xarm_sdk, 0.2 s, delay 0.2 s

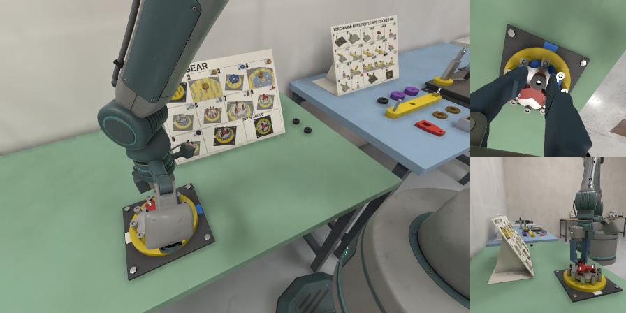R 487 311 80, 1 0 -100, -98 19 -1, 36. Camera 175 368 499, 57 -45 -69, -65 -76 -4
arm.set_servo_cartesian([487.0, 310.6, 79.7, -179.6, 0.3, -101.2])
arm.set_gripper_position(338)

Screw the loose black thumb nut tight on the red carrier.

arm.set_servo_cartesian([490.8, 296.8, 79.1, -180.1, 0.1, -46.3])
